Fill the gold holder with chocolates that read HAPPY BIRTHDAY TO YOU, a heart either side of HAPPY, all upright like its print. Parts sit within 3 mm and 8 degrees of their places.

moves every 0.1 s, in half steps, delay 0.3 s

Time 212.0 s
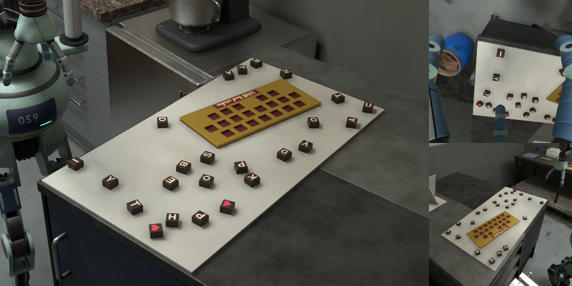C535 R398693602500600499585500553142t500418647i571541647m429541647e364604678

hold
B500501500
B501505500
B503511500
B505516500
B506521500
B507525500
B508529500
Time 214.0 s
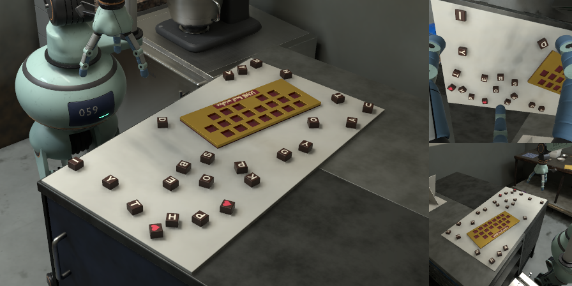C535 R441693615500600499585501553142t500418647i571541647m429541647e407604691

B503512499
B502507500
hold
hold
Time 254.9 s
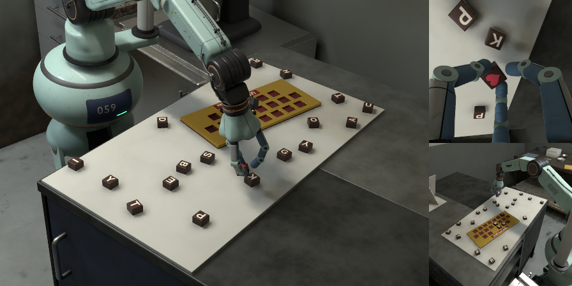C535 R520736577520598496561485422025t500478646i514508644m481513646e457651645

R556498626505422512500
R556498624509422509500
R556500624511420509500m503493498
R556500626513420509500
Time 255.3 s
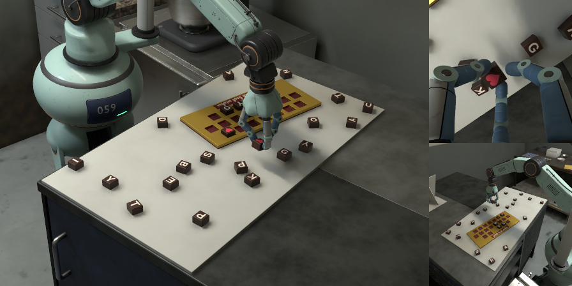C535 R531736605508600504595494470025t500478646i514508644m481513646e465645657

R556500626515420507500
R556500624518422503500
R556502624520422500500
R556504622522424500500
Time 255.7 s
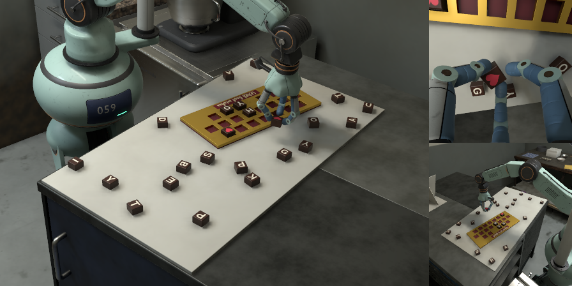C535 R543736632495599513596501529025t500478646i514508644m481512646e475646667

R553512616522428500500
R542524595520442498500
R530530570516458497500
R517526539510476497500
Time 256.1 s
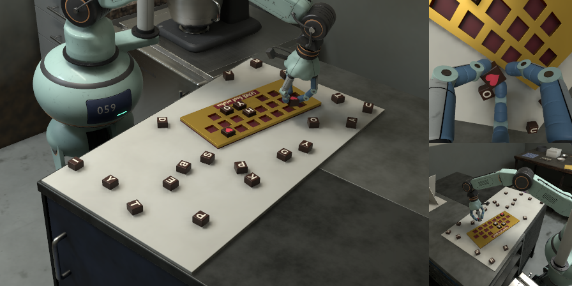C535 R555737659484596521564494576025t500478646i514508644m480512646e485653677

R507518515504490500500
R502508504
hold
hold
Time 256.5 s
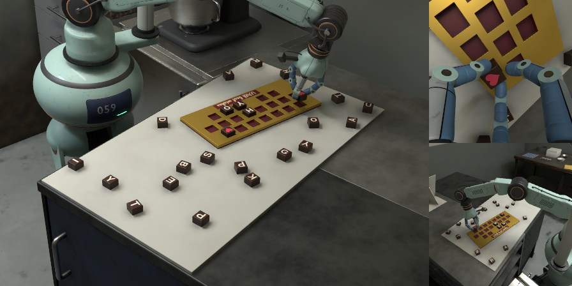C535 R560742672479595525541486590025t500478646i514508644m480512646e493664683

hold
R500504500500500494500
R502510500497500490500
R502514500
R500520500
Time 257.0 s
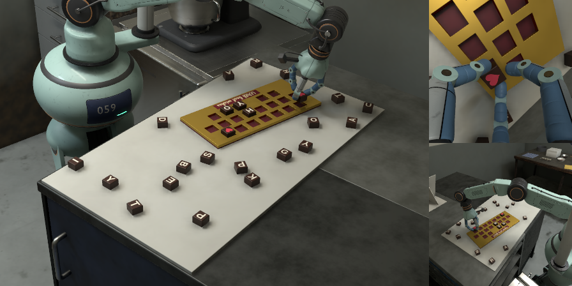C535 R560743673478594525541486590025t500478646i514508644m480512646e493665684

R500520500500500498500
R500516500
hold
hold
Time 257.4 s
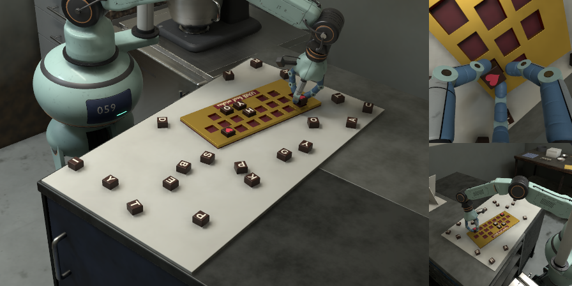C535 R561746673482596523540485590025t500478646i514508644m480512646e492662684

R500502500
hold
Rt500503499m503495498
Rt500501500m501498500
Rt500499500i501501500m499500500
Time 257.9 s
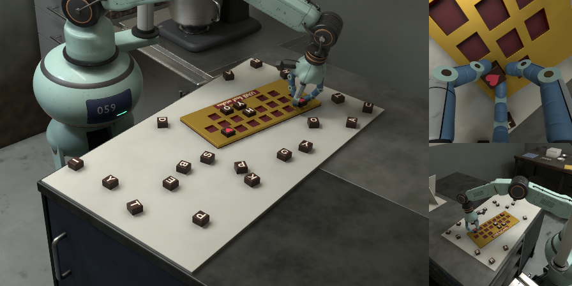C535 R561748673483596523540485590025t500478646i514508644m480512647e492662684

Rt500496500i503502500m497501500
Rt500495500i505503500m496502500
hold
Rt500496500m497502500
Rm497501500
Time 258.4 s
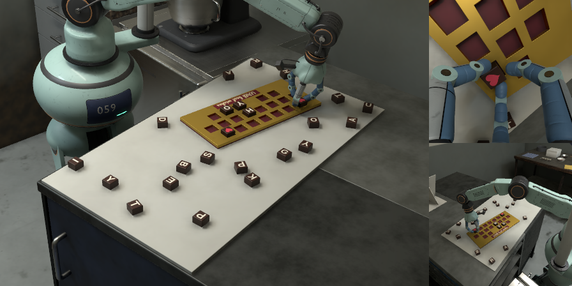C535 R561748673483596523540485590027t500477646i514509644m479513647e492662684

R500500500t500497501m497501500
R500488500t500497501
R500478500
R500482500t500500501i503501501m500500501
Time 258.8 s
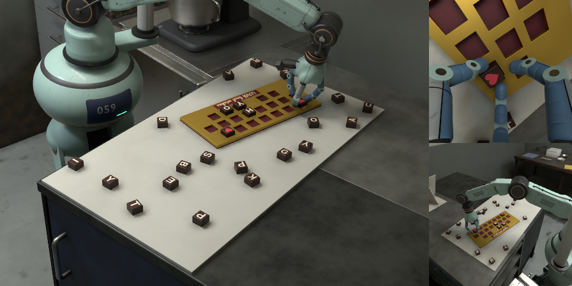C535 R561748673483596523540485590035t500473645i519511644m477514646e492662684

Rt500501500i504502502
R502498500t500501500i505502502m501499500
Ri504502502
R500498500t500494500i507504501m495502500
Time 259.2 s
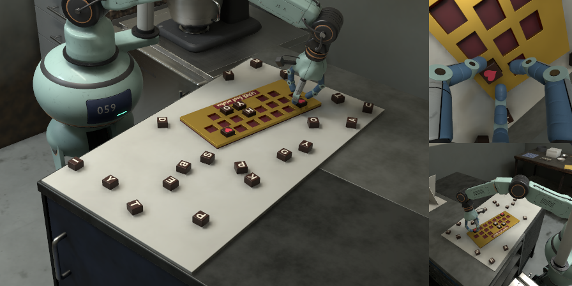C535 R561745673483596523540485590038t500471647i520512644m475515647e492661684

R502490500500496498500t500491500i509505501m493504500
R510482499498492494500m493504500
R526472498497478482500
R540468497494464470500
R554474498487448463500
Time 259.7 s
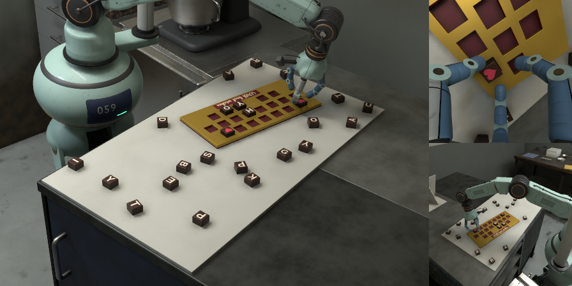C535 R561744673484596523539485591048t500467647i527516647m472516647e491661684

R564484497483438457500
R570494496478434456500
R572498494472434456500
R572500494467434459500
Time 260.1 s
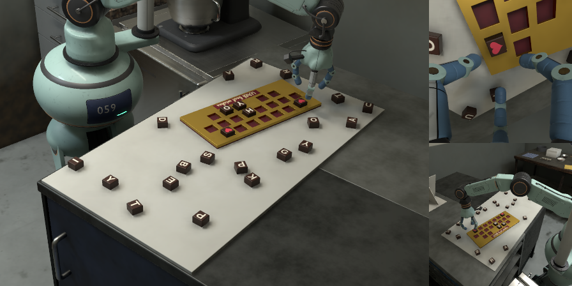C535 R570738672498599515511485598058t500463647i532518647m468518647e490656686

R572500494463434461500
R572498494457436463500
R570500494453438466500
R570508494449440470500
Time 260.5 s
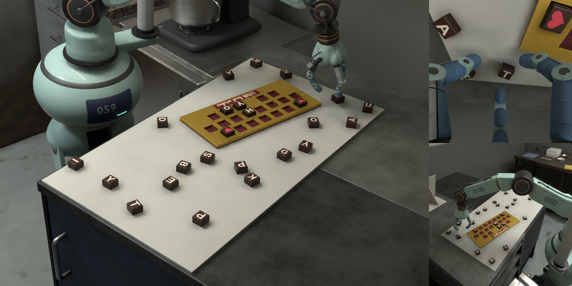C535 R586737670524597501461508592058t500463647i532518647m468518647e489652690

R568518495448446472500
R556530496456458477500
R540540499467470485500
R524534498479482490500
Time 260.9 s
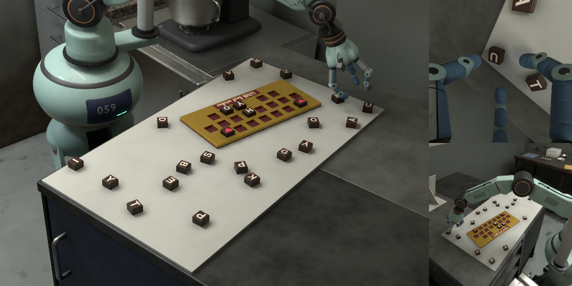C535 R602737669549586488432547556058t500463647i532518647m468518647e491653693

R510522499
R502510500498498498500
hold
hold
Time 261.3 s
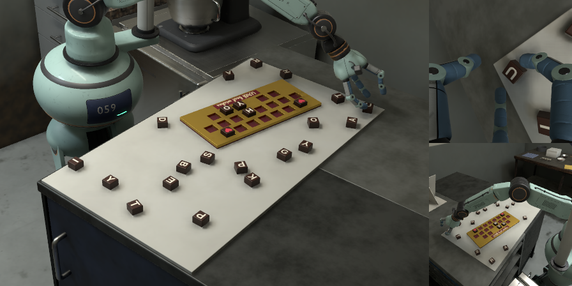C535 R611743668563575480429566524058t500463647i532518647m468518647e494659694

R502512500t500506500i494497500m505497500
R502522500500502500500t500512500i489494500m511494500
R502522500t500512500i489494500
R502514500t500509500m508496500
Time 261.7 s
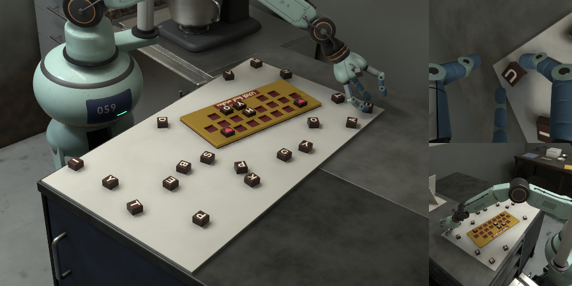C535 R612744668564574480429567522058t500463647i532518647m468519647e494660694

Rt500504499i494497498m505497498
Rt500504500i497498500m504497500
Rt500502499i496498498m504498498
Rt500503499i494497498m506497498
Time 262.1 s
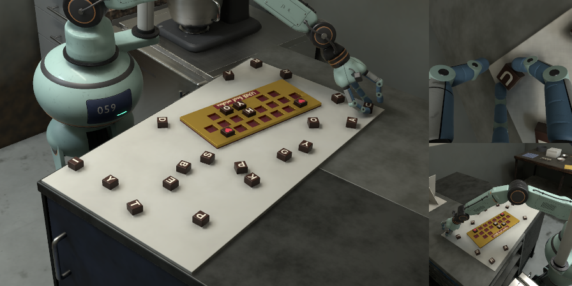C535 R612748668564574480429567523034t500475647i522512647m478513647e495663694

hold
Rm505498498
hold
R500498500
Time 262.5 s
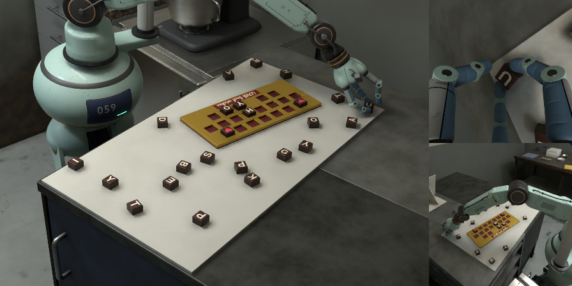C535 R612748668564574480429567523029t500479646i520510646m479511646e495663694

R500486500
R496472500
R484456499504508504500
R466450497511516507500
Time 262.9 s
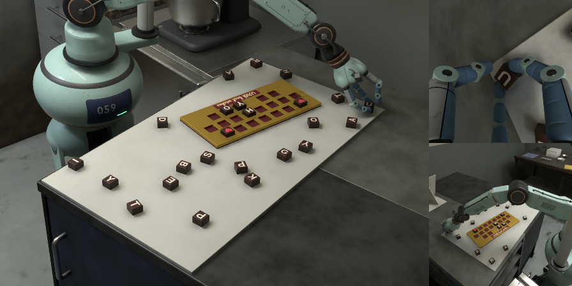C535 R612748668564574480429567523027t500480645i520510646m479510646e495663694

R439456491517530513500
R413472485524544518500
R394486484526556520500
R386496483524562522500
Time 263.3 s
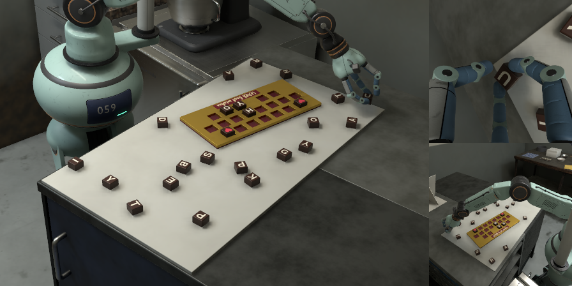C535 R609740668561576479429564529027t500480645i520509646m479510646e492656695

R382500481520568522500
R382500481518568523500
R382500483512570521500
R382502483508572521500
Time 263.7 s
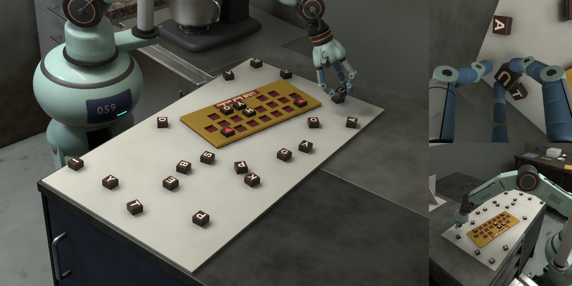C535 R587736664541587474440547565027t500480645i520509646m479510646e484643695

R384502481502570520500
R380500479495572518500
R380500481491572519500
R382502483487570517500
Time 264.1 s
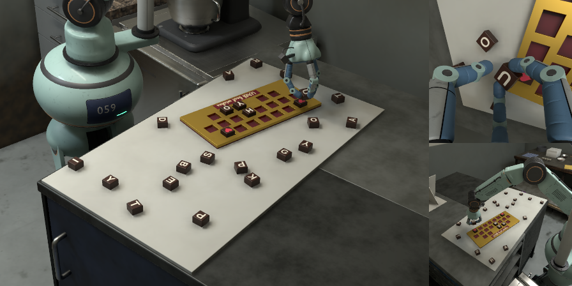C535 R561737660514594469475533591027t500480645i520509646m479510646e478635694

R382502481481570518500
R382502481477568516500
R384508481473566514500
R392514483469560515500
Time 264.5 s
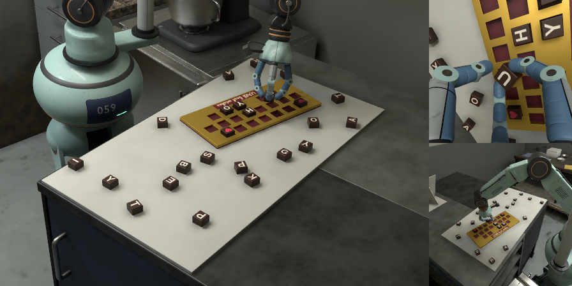C535 R535737656486592465520538591027t500480645i520509646m479510646e474630694

R411524487473548512500
R435530489479534510500
R461528493486520505500
R484520497494510502500
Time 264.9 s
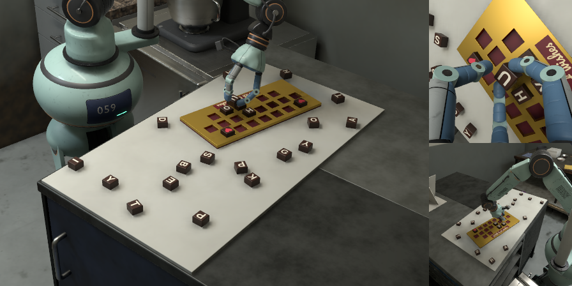C535 R510738652459583462553556564027t500480645i520509646m479510646e472629692

hold
R500502500
hold
hold
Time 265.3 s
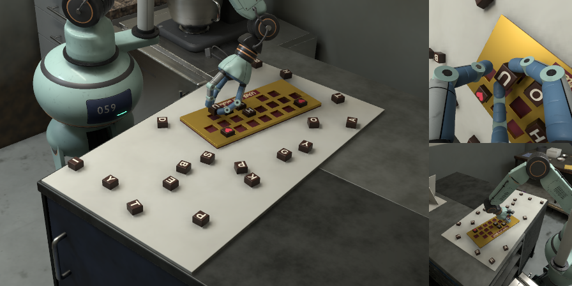C535 R500743650450577461561564547027t500480645i520509646m479510646e474632690

hold
R500502504
R498504506500502500500
R498508504
R500510502
R500512500
R500512500
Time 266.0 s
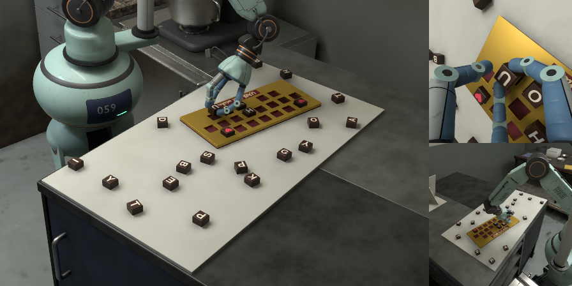C535 R500744651449577461561564547027t500480645i520509646m479510646e474632690

R500512500
R500510500
hold
hold
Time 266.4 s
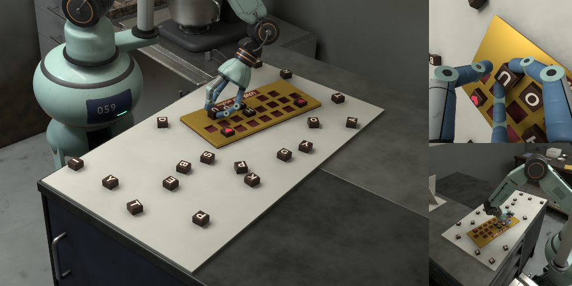C535 R500746651449577462561564546027t500480645i520509646m479510646e476633690

hold
Rt500499500i496500499m504500499
Rt500496501i499502500m501502500
Rt500493501i503504500m497504500
Rt500493501i505504500m496504500
Ri505504500m496504501
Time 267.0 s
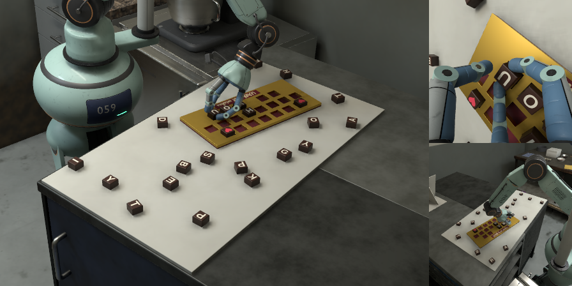C535 R500748651449577462561564546028t500479645i520510646m479510646e476634690

Rm496504501
R502494500i504504501
R500482500m496504501
R500478500i501501501m498502501
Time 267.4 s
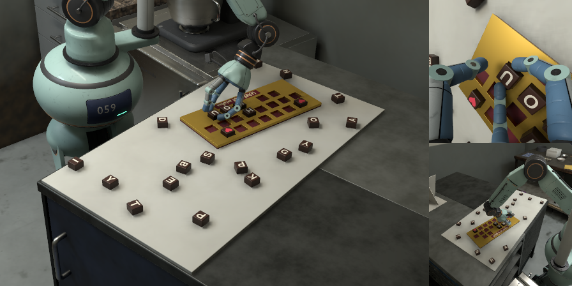C535 R500748651449577462561564546038t500472646i523513646m477512646e476634690

Ri499499500m501500500
Rm501499500
R500500500
Rm501499500
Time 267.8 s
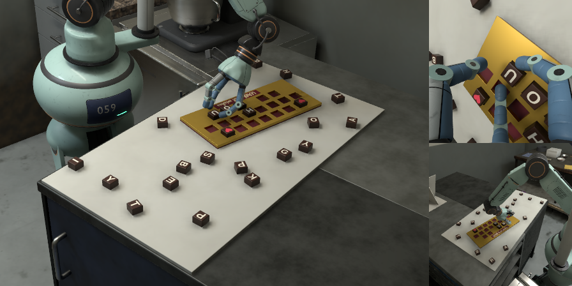C535 R500744651449577462561564546044t500472646i526516647m474516647e475632690

R498496498500502498500t500491500i507504500m493503500
R497488492500504496500
R492476475499510488500
R484464451498520478500
R474462428497532468500m499501500
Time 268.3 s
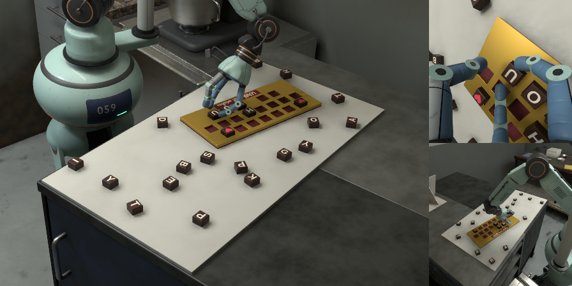C535 R500744651449577462562564546044t500470646i526515647m474515647e474632690

R469472408497542462500
R466484396499548458500
R465496394501552458500
R466502396503552460500
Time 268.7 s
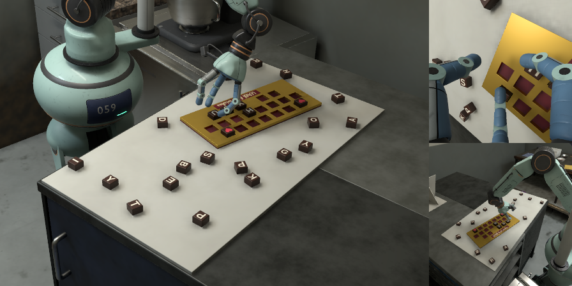C535 R497738642456584468577554535058t500463646i532519647m468518647e465625685

R465506394505554461500
R465510394509554465500
R468518396511552467500
R471528410510546473500
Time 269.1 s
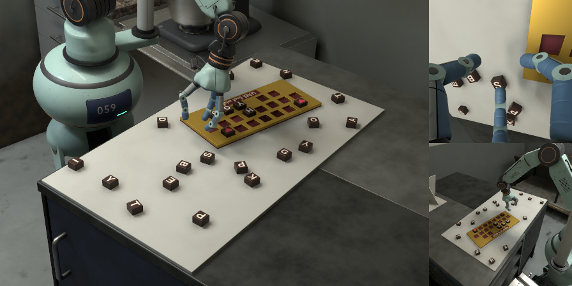C535 R490736620474595482596526502058t500463646i532519647m468518647e453622674

R476536430510538479500
R486534455507524487500
R494526478504512494500
R498514494
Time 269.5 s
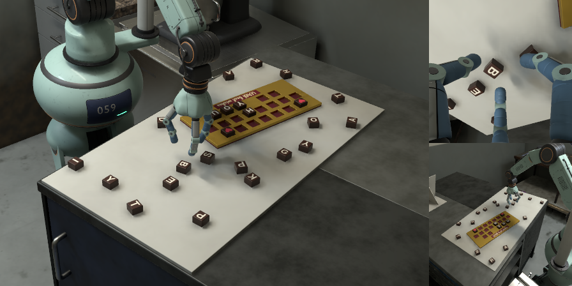C535 R483740598494600496594504465058t500463646i532519647m468518647e446628659

hold
R500502500
hold
hold
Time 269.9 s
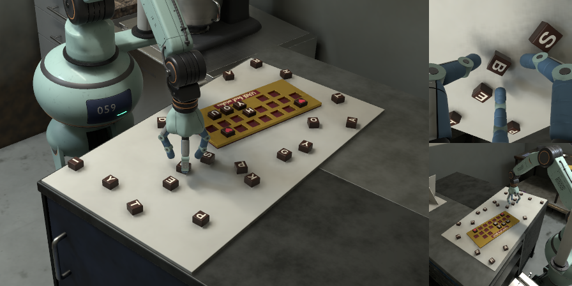C535 R481746592500600501589500454058t500463646i532519647m468518647e445633653

R500512502t500511500i489494500m511494500
R500524502
R500524502t500512500i489494500m511494500
R500514502t500502500i497498499m503498499
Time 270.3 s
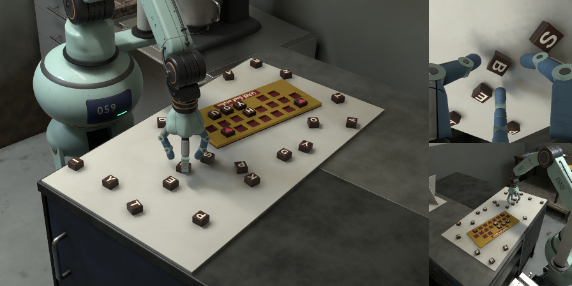C535 R481746592500600500589500454058t500463646i532519647m468518647e445633653

Rt500505499i494496498m506496498
R498502500t500501500i498499499m502499499
Rt500504499i494497498m506497498
Rt500504499m506497498
